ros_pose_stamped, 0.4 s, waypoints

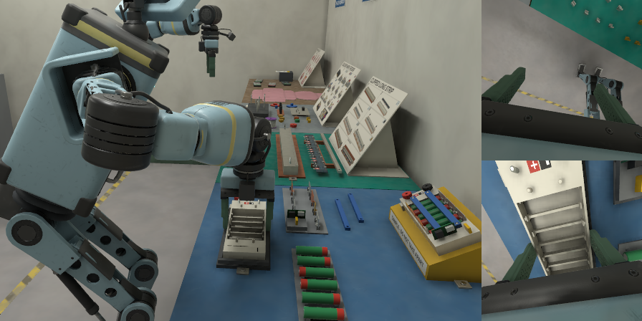R 369 -366 838, 1 4 -100, 97 -23 0, 82. L 365 446 1071, 0 0 -100, 0 -100 0, 110. Base. Camera 220 -1155 1257, 16 93 -32, 99 -16 2
right_pose: {position: {x: 0.3689, y: -0.3655, z: 0.8375}, orientation: {x: -0.783, y: -0.622, z: -0.016, w: 0.013}}
right_gripper: {position: 0.0824}
left_pose: {position: {x: 0.3649, y: 0.4462, z: 1.0712}, orientation: {x: -1.000, y: 0.000, z: 0.001, w: 0.000}}
left_gripper: {position: 0.1100}
base: {forward: 0.0000, left: 0.0000, turn_left: 0.000}

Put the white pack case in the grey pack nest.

right_pose: {position: {x: 0.3683, y: -0.3695, z: 0.8375}, orientation: {x: -0.783, y: -0.622, z: -0.018, w: 0.013}}
right_gripper: {position: 0.0776}
left_pose: {position: {x: 0.3655, y: 0.4460, z: 1.0717}, orientation: {x: -1.000, y: 0.000, z: 0.000, w: 0.000}}
base: {forward: 0.0000, left: 0.0002, turn_left: 0.000}
